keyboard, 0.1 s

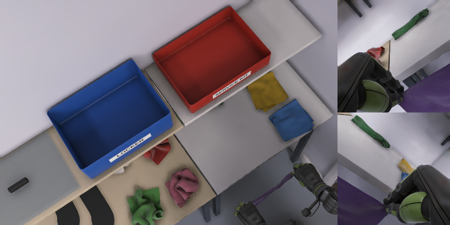R 320 1892 475, -23 90 38, -48 -44 75, 0, tips 13 41 125, 23 50 126, 3 51 126, -12 47 122, -28 48 109. L 118 1890 343, -25 90 36, 49 44 -75, 0, tips 15 -38 125, 23 -49 125, 4 -48 125, -13 -47 122, -28 -49 109. Base. Camera 1932, -9 92 37, 100 10 0

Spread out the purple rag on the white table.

R> d1 r1 s1 L> d1 r1 s1 B 4 0 0.0
